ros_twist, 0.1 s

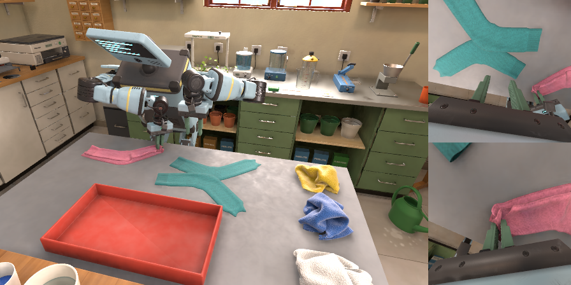R 345 109 815, 10 -8 -99, 74 -66 13, 8. L 452 319 979, 0 1 -100, 0 -100 -1, 41. Base. Camera 1353 598 1476, -85 -18 -50, -22 97 2

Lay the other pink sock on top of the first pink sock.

right_twist: {linear: {x: 0.000, y: 0.000, z: 0.000}, angular: {x: 0.00, y: 0.00, z: 0.00}}
right_gripper: {position: 0.007}
left_twist: {linear: {x: 0.000, y: 0.000, z: 0.000}, angular: {x: 0.00, y: 0.00, z: 0.00}}
left_gripper: {position: 0.041}
cmd_vel: {linear: {x: 0.000, y: 0.000}, angular: {z: 0.00}}
